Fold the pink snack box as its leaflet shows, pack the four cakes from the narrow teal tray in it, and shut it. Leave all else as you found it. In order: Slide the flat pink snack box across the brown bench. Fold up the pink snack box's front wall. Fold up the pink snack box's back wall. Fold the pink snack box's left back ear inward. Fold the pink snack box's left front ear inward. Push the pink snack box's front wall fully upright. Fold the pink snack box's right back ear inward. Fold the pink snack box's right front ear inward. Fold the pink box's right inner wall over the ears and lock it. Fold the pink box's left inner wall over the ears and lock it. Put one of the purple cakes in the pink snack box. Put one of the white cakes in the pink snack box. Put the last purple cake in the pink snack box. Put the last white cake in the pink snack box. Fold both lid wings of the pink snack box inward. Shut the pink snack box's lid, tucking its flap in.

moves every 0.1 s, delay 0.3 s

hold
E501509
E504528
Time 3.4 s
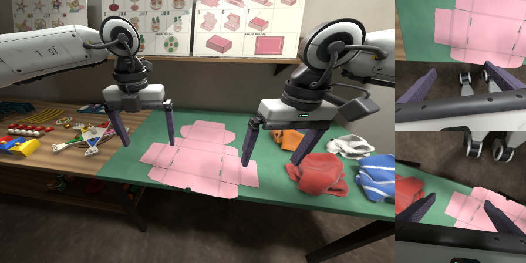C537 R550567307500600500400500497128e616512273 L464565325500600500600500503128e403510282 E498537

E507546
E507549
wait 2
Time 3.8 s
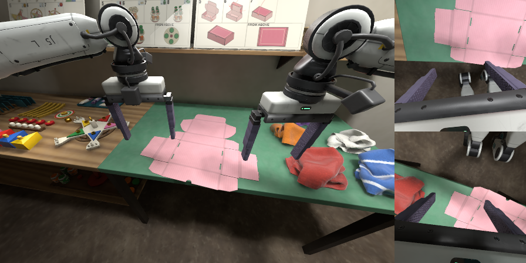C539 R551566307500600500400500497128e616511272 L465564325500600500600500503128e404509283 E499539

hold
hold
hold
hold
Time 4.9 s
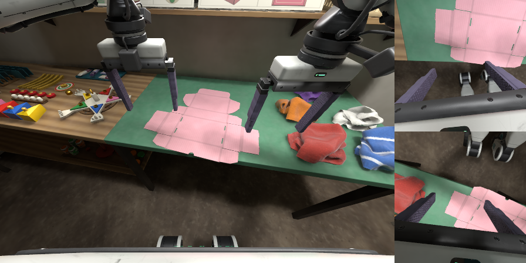C549 R553562309500600500400500500128e617508272 L467560329500600500600500501128e405507288 E500549

R500482500e500480500 L500482500e500481500
R500491500e500486500 L500490500e499488500
R500498500e501495500
hold
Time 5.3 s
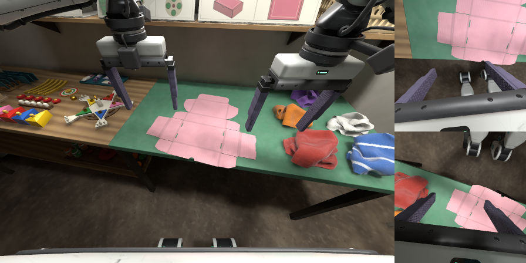C549 R552561309500600500400500500128e617508272 L467559329500600500600500501128e405506288 E500549

hold
hold
hold
B501500494
B503500479
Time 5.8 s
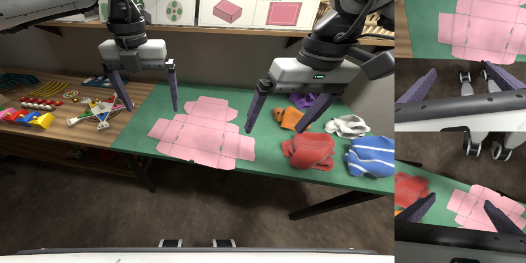C549 R553563309500600500400500500128e617507272 L467561329500600500600500501128e405506288 E500549

R501500500 L501500500 B505500461
B507500451
L502500500 B507500453
B505500464
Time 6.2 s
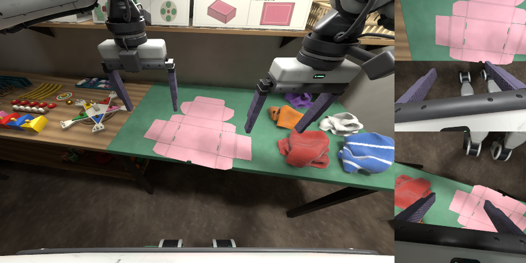C549 R553563309500600500400500500128e616507274 L467561329501600500600499501128e404506286 E500549

L499500500 B502500482
L498500499
hold
R499500500
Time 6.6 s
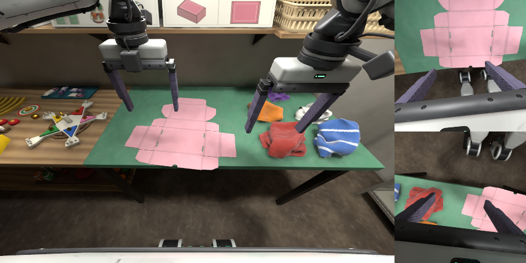C549 R553563309500600500400500500128e617507272 L467561329500600500600500501128e405506288 E500549

hold
hold
hold
hold
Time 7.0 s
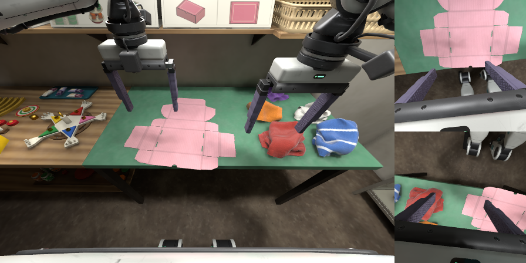C549 R553563309500600500400500500128e617507272 L467561329500600500600500501128e405506288 E500549

L502501500500499499500
L506502498499498497500
L510503497498497495500
L515504496498496493500e499499499
L520504494497494491500e499498499
L524503493495492489500e498502500
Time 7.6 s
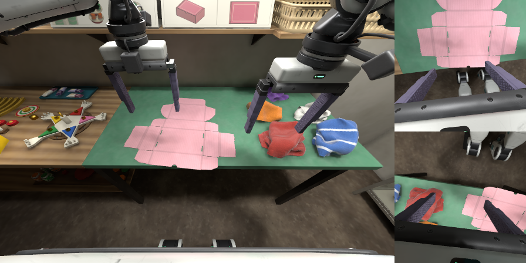C549 R552563309500600500400500500128e617507272 L469561328503600499600497503128e405506288 E500549

L529503492493489486500e497504500
L533502492492487484500e496504499
L536499491491485483500e496504499
L538495492489483482500e496504499
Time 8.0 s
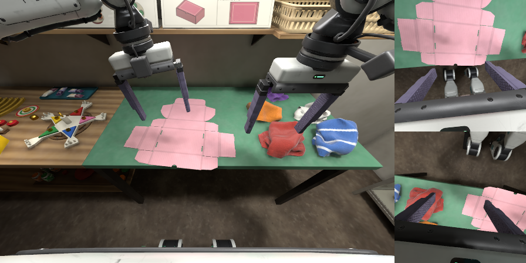C549 R552563309500600500400500500128e617507272 L478563326519598494597482514128e404507288 E500549

L540491493486481481500e495505499
L542486496484478479500e495506499
L541482500481476478500e494506498
L538478506478473478500e493507498
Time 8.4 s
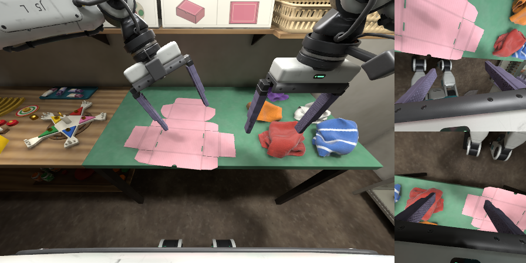C549 R553563309500600500400500500128e617507272 L495562322546588488583462541128e403508288 E500549

L535474514476471478500e493507498
L530472521473469478500e494506498
L522473530470468477500e493508498
L513475540468466477500e493509498
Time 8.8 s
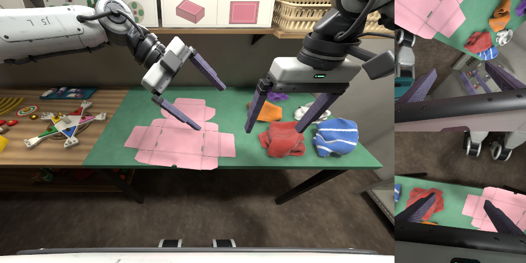C549 R552563309500600500400500500128e617507272 L513553323576564489545460580128e401511287 E500549

L503481548465464477500e492509497
L493487554461462476500e492509497
L482496558456461475500e494508498
L474505556451462473500
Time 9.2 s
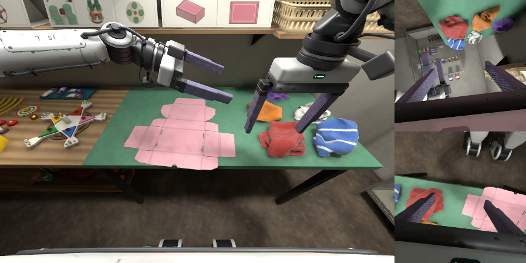C549 R553563309500600500400500500128e617507272 L521542338594533511489499599128e398513286 E500549

L471514548447464471500
L471521537445467469500
L472528527446469469500
L474535518447470469500
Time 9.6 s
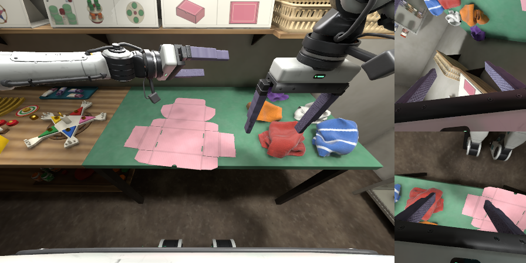C549 R552563309500600500400500500128e617507272 L512541363586518548455572554128e396516285 E500549

L476541510447470470500e498509500
L477547502448470471500e499505500
L478550493450469474500e499505500
L476551487451468477500e497508499
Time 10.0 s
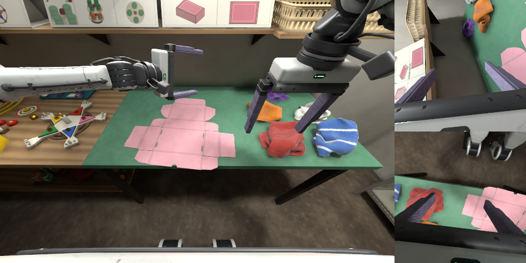C549 R553563309500600500400500500128e617507272 L500555373568530567496593463128e394521285 E500549

L470548483454466481500e498506499
L462540483459466489500e496501497
L456527485467470497500e495498496
L454515488475475502500e495498496
